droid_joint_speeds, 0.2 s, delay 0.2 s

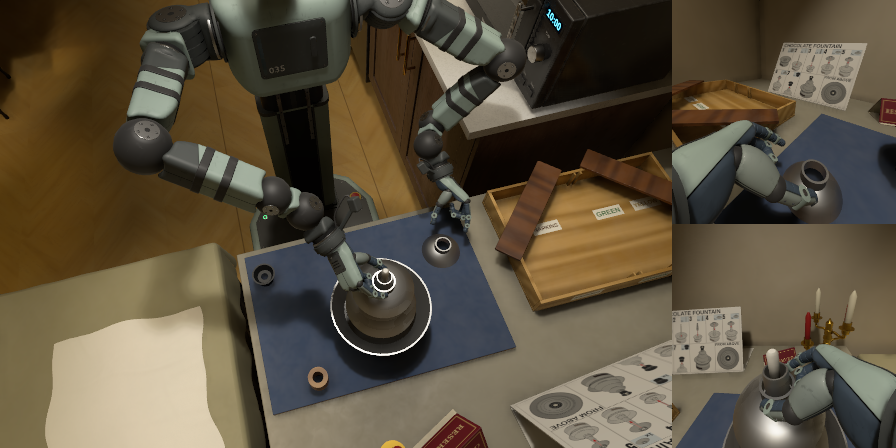R joints 100 19 60 97 15 34 8, 587 69 257, 19 76 -62, 97 -26 -2, 25, tips 13 15 104, 13 67 105, 5 38 53, -9 36 47. L joints 50 60 50 114 -77 52 -59, 422 297 81, 68 -39 -62, -51 -86 -1, 46, tips 13 1 105, 12 -79 106, 5 -37 62, -8 -34 55. Torso joints 820. Base. Camera 900 -66 1113, -47 8 -88, 23 97 -4

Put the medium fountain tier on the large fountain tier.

[-0.13, -0.06, -0.11, -0.11, -0.20, 0.03, -0.10, 0.89, 0.000, 0.000, 0.000, 0.000, 0.000, 0.000, 0.000, 0.000, 0.000, 0.000, 0.000, 0.000, 0.00, -0.24, 0.08, -0.35, 0.32, 0.11, 0.35, 0.53, 0.002, -0.013, 0.000, -0.004, 0.012, 0.000, 0.000, 0.000, 0.000, 0.000, 0.000, 0.000, 0.000, 0.000, 0.000, 0.00]
